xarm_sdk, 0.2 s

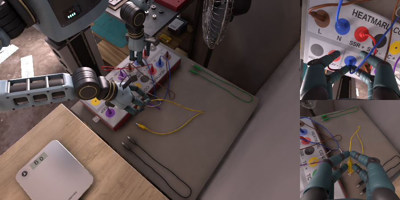R 494 -103 142, 40 52 -75, 87 -49 13, 0, tips 19 -6 131, 19 6 131, -19 12 131, -19 -12 132. L 314 84 74, 4 4 -100, 33 -94 -3, 44, tips 19 30 131, 19 -30 131, -19 -8 124, -19 9 124. Base. Camera 745 -328 751, -34 35 -87, 77 64 -4
right.set_servo_cartesian([493.5, -103.0, 141.6, 170.4, -40.1, 66.9])
right.set_gripper_position(0)
right.move_thumb(18.6, -6.5, 130.8)
right.move_index(18.6, 6.5, 130.6)
right.move_middle(-18.6, 12.0, 131.3)
right.move_ring(-18.6, -12.2, 131.6)
left.set_servo_cartesian([314.2, 84.1, 74.1, -178.5, -2.7, 19.3])
left.set_gripper_position(334)
left.move_thumb(18.7, 29.9, 131.1)
left.move_index(18.6, -30.2, 131.3)
left.move_middle(-18.6, -7.6, 124.3)
left.move_ring(-18.6, 8.9, 124.4)
base.move(0.0, 0.0, 0.0)

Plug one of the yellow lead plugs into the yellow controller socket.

right.set_servo_cartesian([489.1, -99.2, 146.3, 168.2, -41.9, 72.9])
right.move_thumb(18.6, -4.4, 129.9)
right.move_index(18.6, 3.5, 129.6)
right.move_middle(-18.6, 6.1, 129.2)
right.move_ring(-18.6, -5.6, 129.4)
left.set_servo_cartesian([314.4, 84.8, 67.0, -178.3, -3.3, 19.3])
left.set_gripper_position(329)
left.move_thumb(18.7, 29.5, 131.0)
left.move_index(18.6, -29.9, 131.2)
left.move_middle(-18.6, 8.9, 116.4)
left.move_ring(-18.6, -7.6, 116.5)
